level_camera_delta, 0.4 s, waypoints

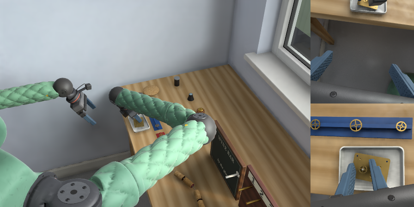R -138 1136 1232, 36 90 22, 53 0 -85, 27. L -348 1051 1177, 50 86 7, 15 -1 -99, 110. Camera 1872, -3 65 76, 100 4 0

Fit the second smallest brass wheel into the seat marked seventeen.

R500500500500500499473 L500500500500500500500
